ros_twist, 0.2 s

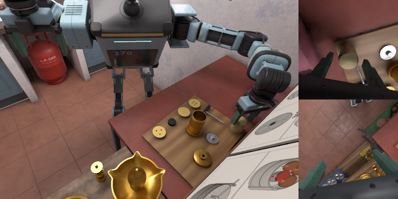R 410 -283 323, 0 0 -100, 0 100 0, 110. L 552 419 86, 1 -1 -100, 13 -99 1, 68. Base. Camera 911 -22 628, -67 11 -74, 11 99 5

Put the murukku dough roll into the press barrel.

right_twist: {linear: {x: 0.000, y: 0.000, z: 0.000}, angular: {x: 0.00, y: 0.00, z: 0.00}}
right_gripper: {position: 0.110}
left_twist: {linear: {x: 0.003, y: -0.003, z: 0.000}, angular: {x: 0.00, y: 0.00, z: 0.00}}
left_gripper: {position: 0.041}
cmd_vel: {linear: {x: 0.000, y: 0.000}, angular: {z: 0.00}}
